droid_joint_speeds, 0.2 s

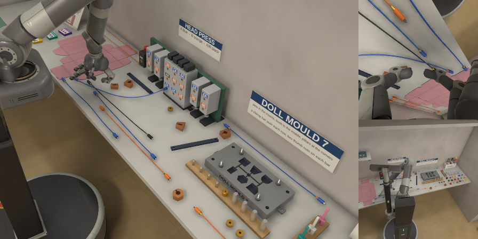R joints 26 49 46 136 -99 24 -48, 416 172 91, 7 22 -97, -77 64 8, 25, tips 0 -25 158, 30 124 157, 0 23 160, -30 125 157. Torso joints 866. Base. Camera -28 -1224 1107, 42 62 -66, 86 -51 6

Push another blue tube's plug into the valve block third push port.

[-0.13, 0.08, -0.06, 0.05, -0.37, 0.02, 0.28, 0.84, 0.000, 0.000, 0.000, 0.000, 0.000, 0.000, 0.000, 0.000, 0.000, 0.000, 0.000, 0.000, 0.000, 0.000, 0.000, 0.00]
